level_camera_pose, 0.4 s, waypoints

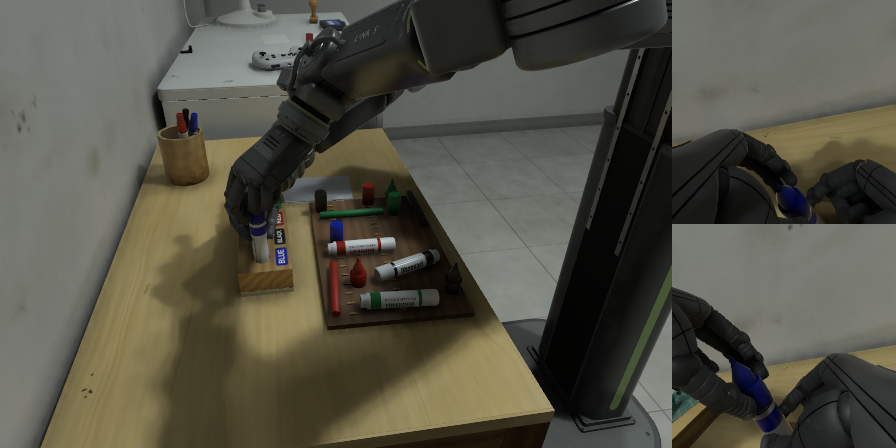R -110 368 555, 31 34 -89, -94 -2 -33, 7, tips 13 26 104, 13 53 105, 6 38 53, -9 36 47, -18 35 43. L -108 324 550, -15 98 16, 73 0 68, 26, tips 13 -20 105, 20 -58 105, 6 -59 106, -8 -33 56, -18 -33 50. Base. Camera 1195, -1 54 84, 100 1 0
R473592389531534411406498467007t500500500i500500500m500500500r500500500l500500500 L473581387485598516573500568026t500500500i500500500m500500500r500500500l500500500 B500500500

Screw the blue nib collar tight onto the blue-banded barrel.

R473592389530533411405499468000t502520493i503481493 L473581387484597516571500570025t500499500m500501500r500500499l500500499 B501500500
